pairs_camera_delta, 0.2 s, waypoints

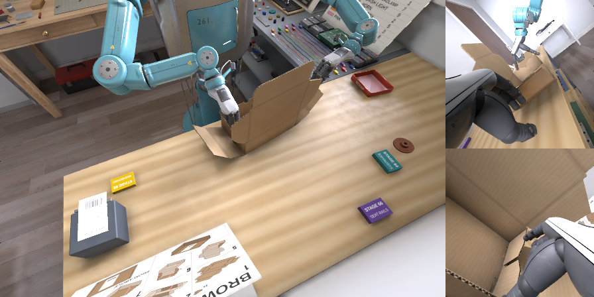R 29 -85 721, 10 63 77, 42 67 -61, 89, tips 11 -27 116, 15 110 122, 6 43 74. L 370 -261 804, -30 71 64, 74 -25 63, 37, tips 15 -21 125, 21 -73 125, 4 -73 125. Base. Camera 1369, -4 -54 -84

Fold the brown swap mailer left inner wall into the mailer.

R: position x=-1 y=+3 z=+5 rotation rx=+1.1 ry=-0.6 rz=+0.4 grip=-3 thumb thumb_x=+1 thumb_y=+2 thumb_z=+1 index index_x=+1 index_y=-4 index_z=+2 middle middle_x=+0 middle_y=+0 middle_z=+0 | L: position x=-1 y=+4 z=+3 rotation rx=+0.1 ry=+0.1 rz=-0.1 grip=+1 thumb thumb_x=+0 thumb_y=+0 thumb_z=+0 index index_x=+0 index_y=+0 index_z=+0 middle middle_x=+0 middle_y=-1 middle_z=+0 | base forward=+0 left=+0 turn_left=+0.0
